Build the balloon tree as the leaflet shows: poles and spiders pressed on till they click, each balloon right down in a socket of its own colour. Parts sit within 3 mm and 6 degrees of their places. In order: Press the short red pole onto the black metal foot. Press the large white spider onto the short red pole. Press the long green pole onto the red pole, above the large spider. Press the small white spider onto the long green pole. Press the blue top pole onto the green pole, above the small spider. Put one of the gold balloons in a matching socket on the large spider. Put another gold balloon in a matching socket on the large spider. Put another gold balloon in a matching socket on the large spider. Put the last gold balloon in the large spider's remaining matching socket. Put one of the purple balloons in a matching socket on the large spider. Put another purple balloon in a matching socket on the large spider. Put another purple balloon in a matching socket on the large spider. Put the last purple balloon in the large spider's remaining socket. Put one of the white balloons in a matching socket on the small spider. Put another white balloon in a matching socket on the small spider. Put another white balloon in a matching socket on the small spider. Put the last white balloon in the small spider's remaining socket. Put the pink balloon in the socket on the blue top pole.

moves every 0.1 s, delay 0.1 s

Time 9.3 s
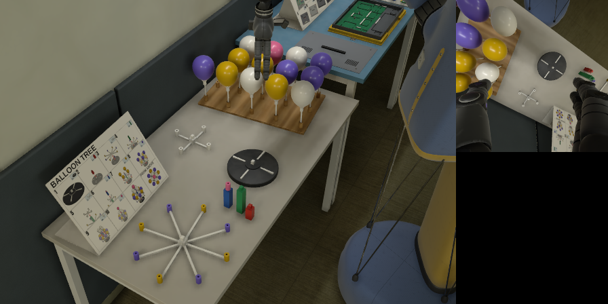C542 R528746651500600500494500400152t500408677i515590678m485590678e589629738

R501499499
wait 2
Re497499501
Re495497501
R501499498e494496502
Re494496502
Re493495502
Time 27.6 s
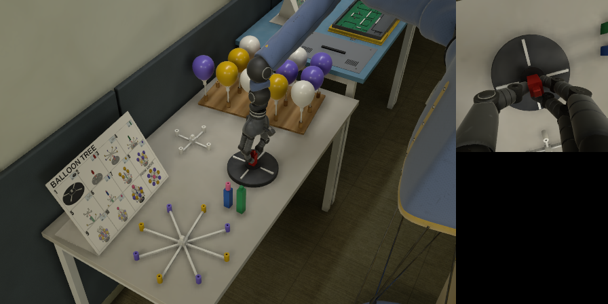C542 R522829619495600492425491435009t500484675i515524679m485508675e599682679

R501482498t500497500i500503500m500503500
R500470497t500497500i500504500m500504500
R492464490500499500500t500486500i500510499m500519501
R481466482501497500500t500486501i500507499m500521502e482482491
R470479473501495499500t500489501m500516502e465490480
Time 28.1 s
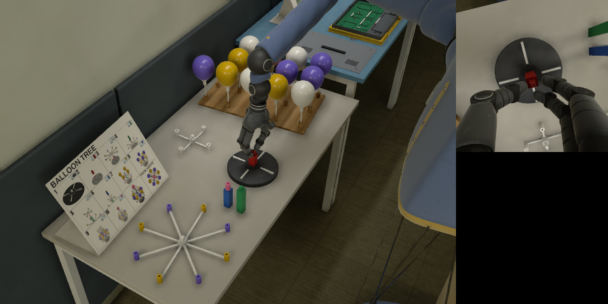C542 R520817616494600492425490434029t500474675i515531679m485520676e598674679

R461492467501494499500e455499472
R459503462501494499500t500498501m500503501e450505466
R460506461502494499500
R464506459502494500500
R467507457501494500500e458510462
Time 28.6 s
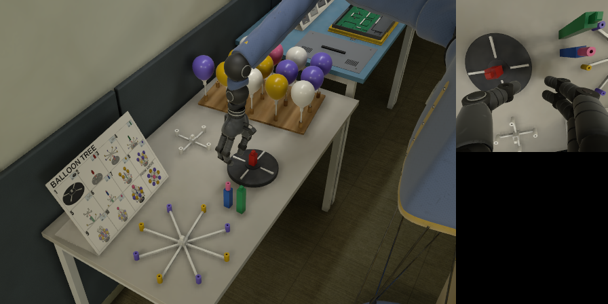C542 R499816598497600494433494426044t500466676i515533678m485532678e573676661

R470507456501494500500e459509460
R471507454501494500500e462510459
R472507452502493500500e466510458
R474508451502493500500e467512456
R476508451501494500500e468513455
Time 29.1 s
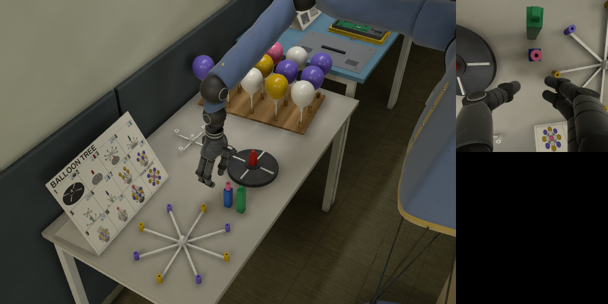C542 R482821572499600496443496418044t500466677i515533678m485532678e553680638

R477508451501494500500e471510454
R477506450501494501500
R477507449502494501500
R478509450502494500500
R478507450502494500500e478511445
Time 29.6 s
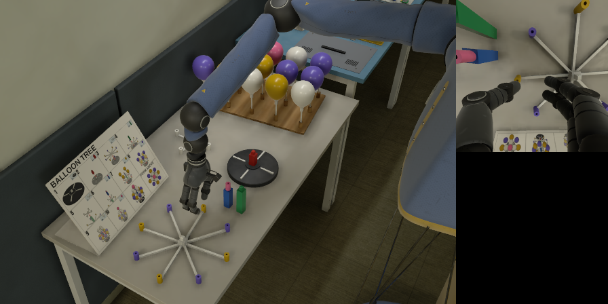C542 R471825548500600498452498413044t500466677i515533678m485532678e539686612

R480507453501494500500e480509446
R482506458501494501500
R486504468501496501500
R491502478501497501500
R496500489
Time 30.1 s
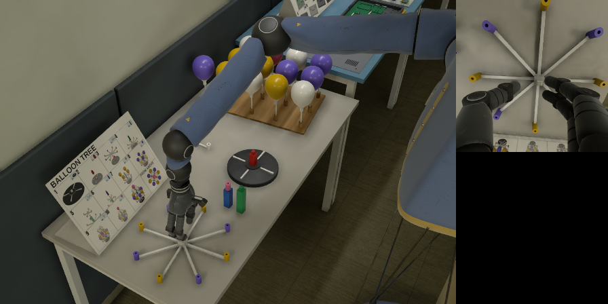C542 R461829527501600500460500408044t500466677i515533678m485532678e532689590

hold
hold
hold
R500509499t500502500i500498500m500499500
R500518499t500509498i500493499m500493499
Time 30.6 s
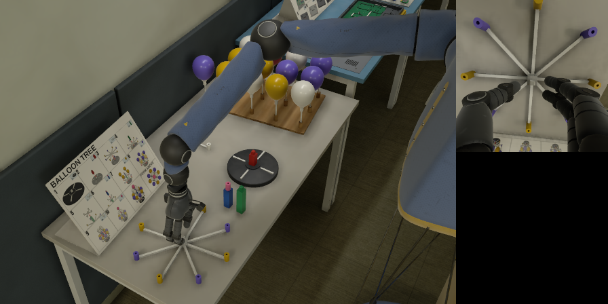C542 R460831526500600500461500408043t500467677i515533678m485532678e531690589

R501522499t500503499i500497499m500498499
R501518500t500510497i500491498m500492498
R501514500t500497501i500501500m500501501
R501510500i500502501
R501505499
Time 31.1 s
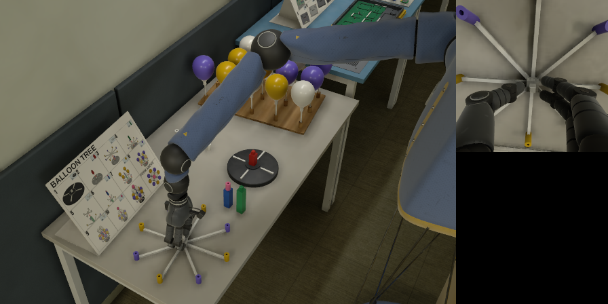C542 R460840526500600500461500408031t500473675i515527677m485527677e532697587

Rm500503501e499502495
Rt500496501i500503501m500504501
Rt500495502
Rt500500501i500499501m500499501
Rt500502501i500497501m500497501
Rt500503501
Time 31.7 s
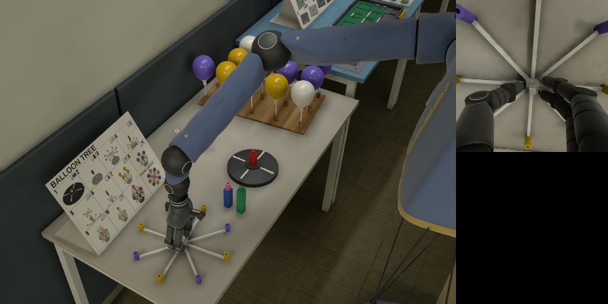C542 R460839526500600500461500408032t500472676i515527678m485526678e532696586

Ri500496500m500496500
Rt500505500i500495500m500495500
Rt500505500i500495500m500495500
Rt500505500i500495500m500495500
Rt500505500i500495500m500495500
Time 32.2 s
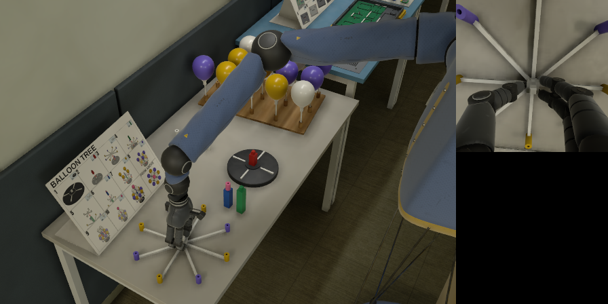C542 R460839526500600501461501408026t500474677i515523678m485522678e532696586

Rt500506500i500499500m500499500
Rt500506500
Rt500507499
Rt500507499
Rt500508499
hold
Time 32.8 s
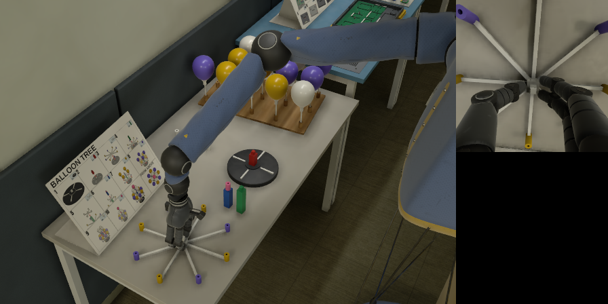C542 R460839526500600501461501408021t500479677i515523679m485523679e532696586

Rt500507499
Rt500507499
Rt500507497i500495498m500495498
Rt500517492i500486495m500486495
Rt500526487i500479492m500479492
Rt500529486i500477491m500478491
R501500499
R501487498m500479492
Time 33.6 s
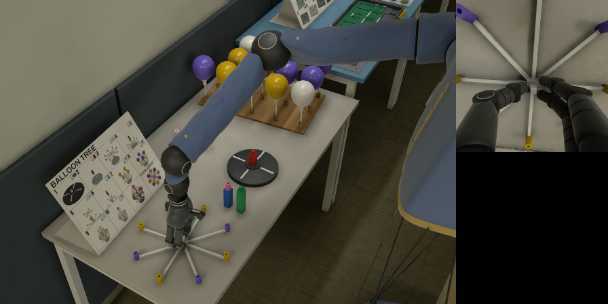C542 R460839526500600501461501408017t500482676i515522677m485520677e532696586

R501471498
R501453499
R502443501e498464513
R506440505500501500500e501462519
R510444513e504465525
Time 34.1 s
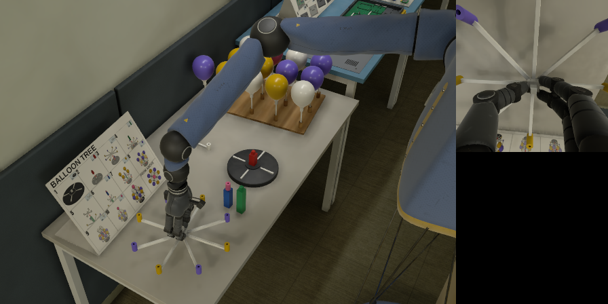C542 R461817527499600500460500408017t500482676i515522678m485521678e532680595

R518456525500502499500e509471534
R524467536e514476542
R530481543499502499500
R533492546499503499500
R534498548500503499500e525496548
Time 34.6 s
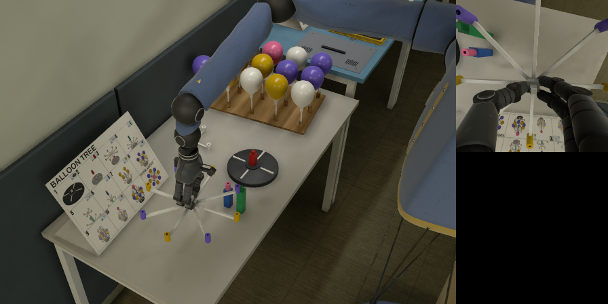C542 R472802543499600500458499409017t500482676i515522677m485521678e541669620

R533498547
R533498546500502499500
R533499546500503499500
R533499547
R533499547500502499500e532492539
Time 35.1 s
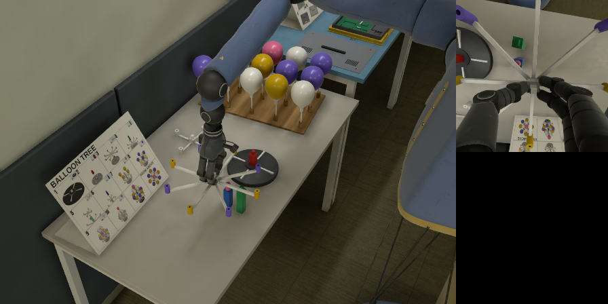C542 R490802569499600500454499411017t500482676i515522678m485521678e557667644

R533499547500503499500e533491537
R532498546e534494535
R533498546501502499500e537496536
R533499546501502499500e539499535
R533500546500502500500e541501533
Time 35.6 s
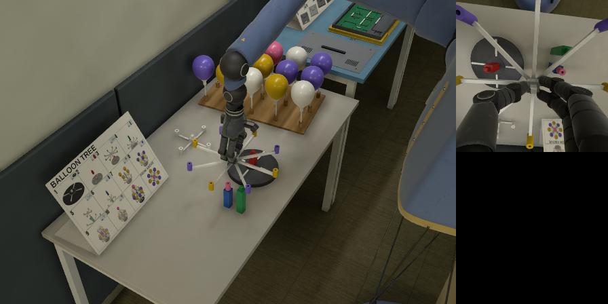C542 R509802597500600500450500413016t500482676i515522677m485521678e577664664

R532503546500502500500e541500531
R528512541500502499500e535506525
R523520532500502499500e527513518
R515524519e515517510
R505517507e504512503
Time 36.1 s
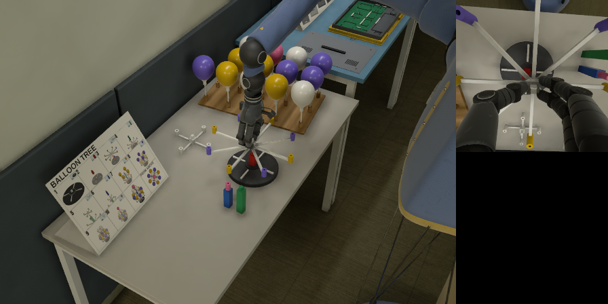C542 R522810616500600499447500415016t500482676i515522677m485521678e593667676

R501509500501500500500e498507499
Re500505501
hold
hold
R500500501500501500500
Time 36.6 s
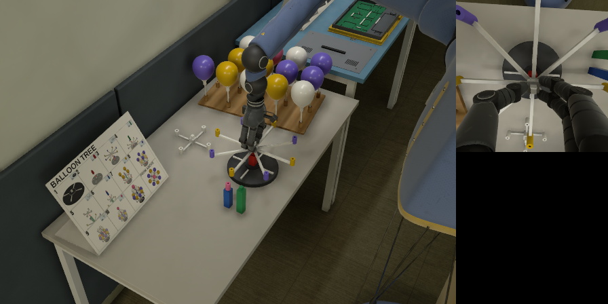C542 R522813617500600500447500415016t500482676i515522677m485521678e593669676

R500501502501502501500
R500503501
R500504499
R500505498
R501505498t500526487m500478491
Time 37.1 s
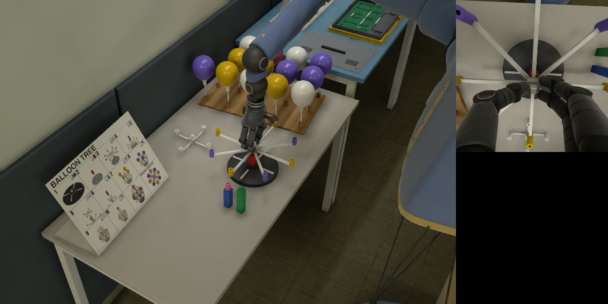C542 R522816618500600501446500416016t500482676i515522677m485521678e593671676

R501503499
hold
hold
hold
R501504499
R501510499
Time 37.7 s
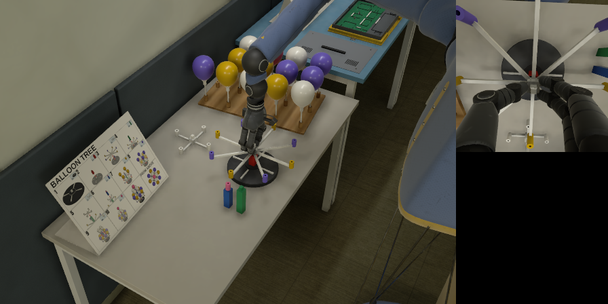C542 R522818618499600500446500416016t500482676i515522677m485521678e593672676

R501513499e497508498
R501511500t500527487e497505498
R501511500e499508499
Re499510499
hold
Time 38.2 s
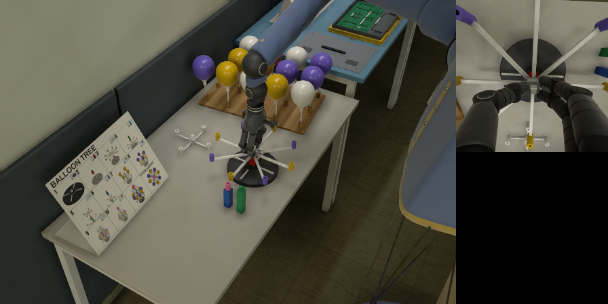C542 R522820618500600501446500416016t500482676i515522677m485521677e591673675

hold
R501506500
R501502500
R501498500
R501495500
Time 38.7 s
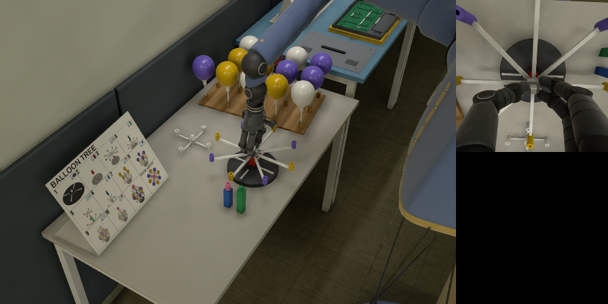C542 R522820618500600500446500416016t500482676i515522677m485521677e592673675

R501494500
hold
hold
Rt500514494i500488496m500489496
Rt500500499i500499500m500499500
R501494499t500499500i500501500m500501500
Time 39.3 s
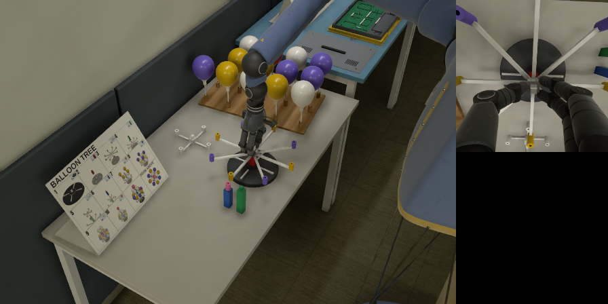C542 R522819618499600500446500416018t500481676i515523678m485522678e592673675

R501492499t500498500i500502500m500502500
R501482499t500497500i500503499m500503499
R500472496t500490500i500507499m500507499e503483502
R496468483t500487500i500508500m500509500
R493471468
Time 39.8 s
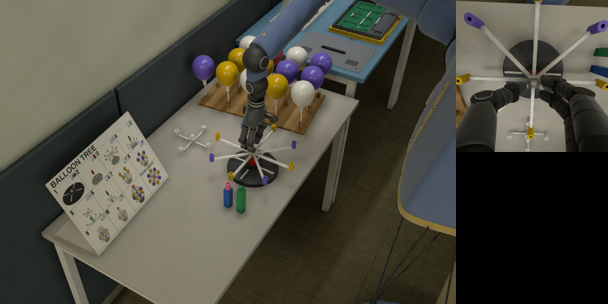C542 R521809615499600500446500416035t500472676i515530678m485529677e592666676

R491482455500500499500
R488492449e467502477
R488500446e464505474
R488503447500501499500e464508472
R488503447e465508471
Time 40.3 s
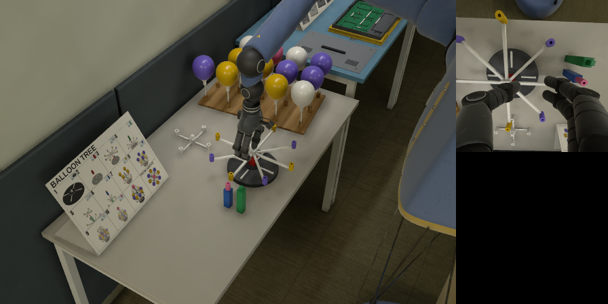C542 R516805593500600501445500416043t500466676i515532678m485532678e575666663

R490505447e467511471
R489502450e470509472
R491503455e473510472
R493502466499501500500e482509480
R495500477e488505487
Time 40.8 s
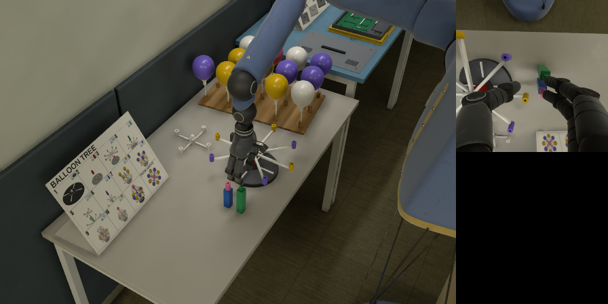C542 R510807567500600501445501417043t500466676i515532678m485532678e560671647

R498500488
hold
hold
hold
R502512499
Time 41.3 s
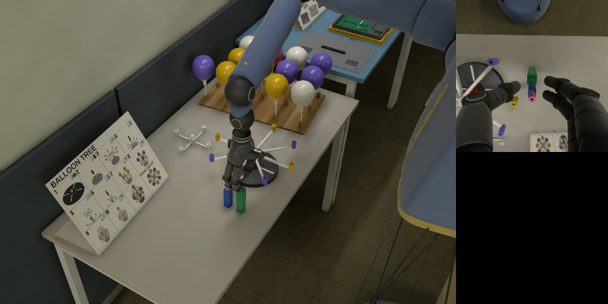C542 R509808563500600500444500417043t500466676i515532678m485532678e558671646

R503523499501501500500
R503525500
R501518500500501501500
R501510499
hold
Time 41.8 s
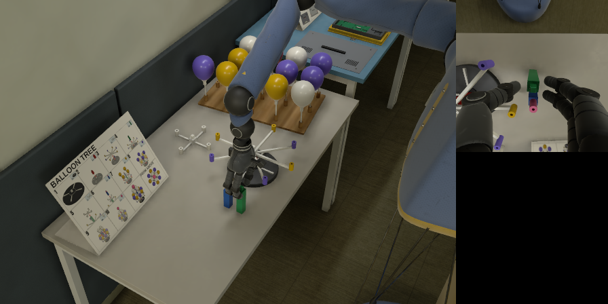C542 R510818563500600500443500418043t500466676i515532678m485532678e558679645

hold
hold
R500512499t500504500i500495500m500496500
R500523499e497515494
R501525499m500496500
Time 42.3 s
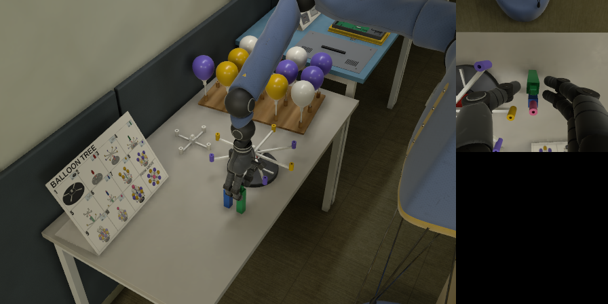C542 R510824563500600500443500418038t500469676i515529678m485530678e557682644

R500518498t500504500i500495500m500496500
R501511499m500496500
Rt500504500i500496500m500496500
Rt500504500i500495500m500496500
Rm500496500
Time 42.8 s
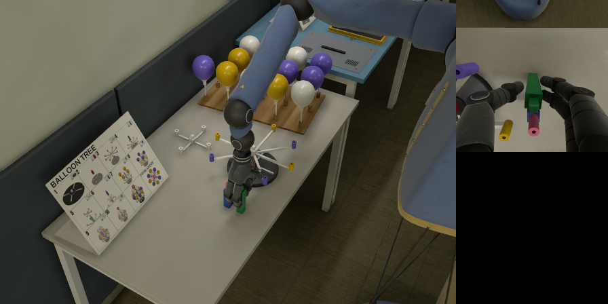C542 R510829563500600500443500418026t500475676i515523678m485524678e557685643

Rt500504500i500495500m500496500
R501499499i500495500m500496500
Rt500499500i500501500m500496500
Rt500499500i500499500m500501500
Rt500510497i500492497m500494498
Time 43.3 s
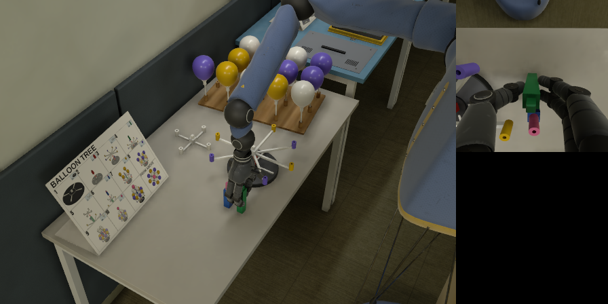C542 R510829563500600500443500418022t500476676i515521678m485520678e557685643

Rt500522492i500483494m500486495
Rt500528487i500478491m500479491
R500496499m500479491
R501486500i500477491m500478491
R501474502t500525488
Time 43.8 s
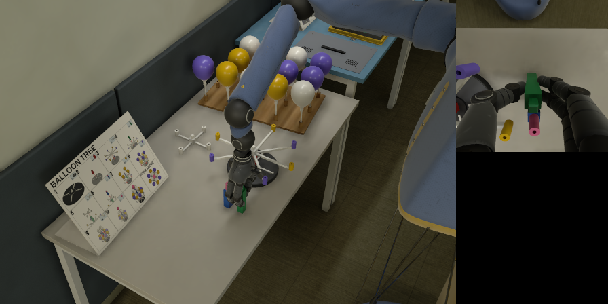C542 R510827564500600500443500418017t500480675i515519678m485519677e558684644

R503465512e510476515
R506461523500499500500e517472522
R509464534e524473528
R510470539499499500500e529477532
R511475543499498500500e534481533
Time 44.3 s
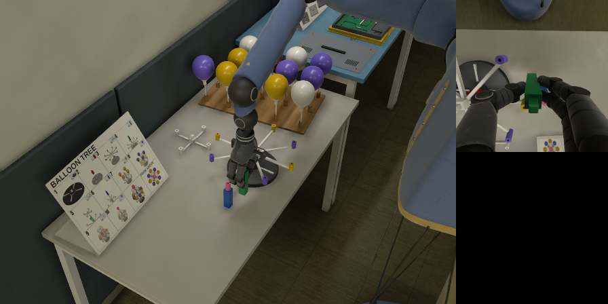C542 R513809577499600499444499417017t500480675i515519678m485519677e568670656

R510476544e535482532
R510476543500499500500e535483529
R510477543500499500500e535485526
R512480543e537488526
R510478544500499500500e538485525
